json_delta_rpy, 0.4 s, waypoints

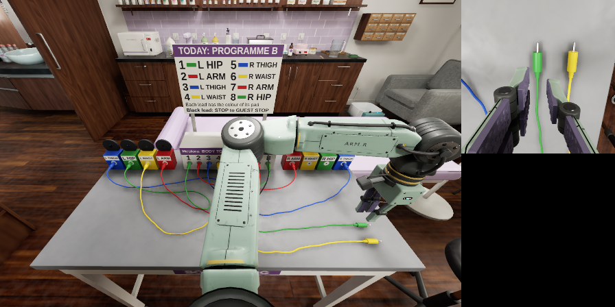R 513 -393 79, 0 -3 -100, -100 1 0, 18. Base. Head 0 39. Camera 242 0 512, 78 0 -63, 0 -100 0

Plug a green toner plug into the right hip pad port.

{"arm": {"position": {"x": 2.0, "y": -0.3, "z": -57.6}, "rotation": {"roll": -0.2, "pitch": 0.2, "yaw": -0.2}}}
